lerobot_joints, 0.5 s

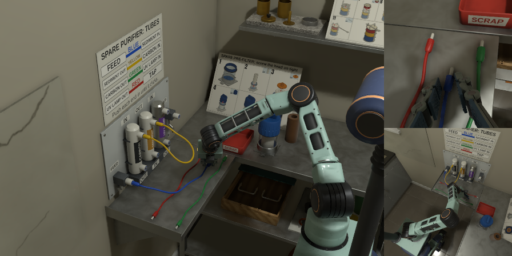R joints 61 57 64 106 83 -67 111, 556 -272 25, 23 -50 -84, -91 -42 0, 27. Torso joints 322. Base. Camera -30 1148 1189, 36 -76 -54, -90 -43 0
{"j1.pos": 61.2, "j2.pos": 56.9, "j3.pos": 64.0, "j4.pos": 106.2, "j5.pos": 82.8, "j6.pos": -67.4, "j7.pos": 110.8, "grip.pos": 19, "t1.pos": 322.4, "forward.pos": 0.0, "left.pos": 0.0, "turn_left.pos": 0.0}

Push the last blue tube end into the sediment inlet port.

{"j1.pos": 61.3, "j2.pos": 57.2, "j3.pos": 63.9, "j4.pos": 106.1, "j5.pos": 82.8, "j6.pos": -67.0, "j7.pos": 110.8, "grip.pos": 12, "t1.pos": 322.3, "forward.pos": 0.0, "left.pos": 0.0, "turn_left.pos": 0.0}
